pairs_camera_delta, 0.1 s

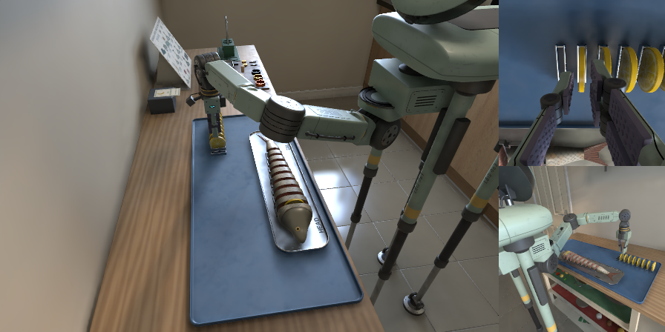R -125 -129 1130, 2 78 63, -14 -62 77, 18. Base. Camera 700, -2 -78 -63

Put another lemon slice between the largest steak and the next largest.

position x=+4 y=+11 z=+9 | base forward=+0 left=+0 turn_left=+0.0
